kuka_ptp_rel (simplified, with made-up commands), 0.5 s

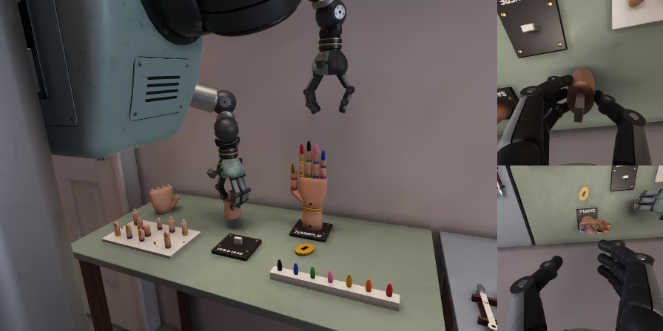R joints 120 21 -127 74 -74 33 48, 637 -211 380, 0 0 -100, 0 100 0, 55, tips 0 -37 145, 23 36 146, 0 36 146, -23 36 146. L joints 76 15 -101 70 -71 -7 41, 565 72 89, -1 -3 -100, 24 97 -3, 35, tips 0 28 144, 23 -19 147, 0 -25 146, -23 -16 146. Torso joints 844. Base. Camera -251 -394 473, 86 43 -27, 43 -90 -5

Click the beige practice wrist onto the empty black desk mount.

R: PTP_REL {A1 -0.08, A2 0.00, A3 -0.02, A4 -0.03, A5 0.05, A6 -0.03, A7 -0.01}
R: GRIP(55.5)
L: PTP_REL {A1 0.05, A2 0.50, A3 0.16, A4 10.62, A5 -1.31, A6 -4.54, A7 53.03}
L: GRIP(21.0)
